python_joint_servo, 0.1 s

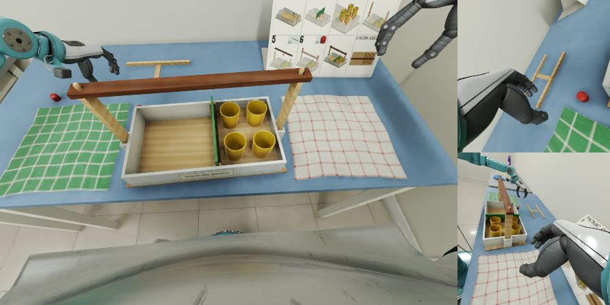R joints 91 70 -63 77 124 -93 -28, 462 -380 266, -32 27 -91, 65 76 0, 52, tips 15 13 124, 21 80 125, 4 80 125. L joints 85 56 -79 81 80 -45 -4, 637 329 116, 13 4 -99, -87 48 -10, 50, tips 15 -14 125, 21 -79 126, 4 -79 126. Torso joints 277. Base. Camera 145 -5 492, 47 -4 -88, -8 -100 0
right.servo_j([1.585, 1.225, -1.093, 1.341, 2.168, -1.624, -0.491])
right.gripper.move(0.052)
right.move_thumb(0.015, 0.013, 0.124)
right.move_index(0.021, 0.080, 0.125)
right.move_middle(0.004, 0.080, 0.125)
left.servo_j([1.481, 0.977, -1.387, 1.420, 1.390, -0.786, -0.073])
left.gripper.move(0.050)
left.move_thumb(0.015, -0.014, 0.125)
left.move_index(0.021, -0.079, 0.126)
left.move_middle(0.004, -0.079, 0.126)
torso.move(0.277)
base.move(0.000, 0.000, 0.000)

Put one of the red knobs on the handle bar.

right.move_index(0.021, 0.081, 0.125)
left.servo_j([1.485, 0.922, -1.375, 1.342, 1.554, -0.898, -0.348])
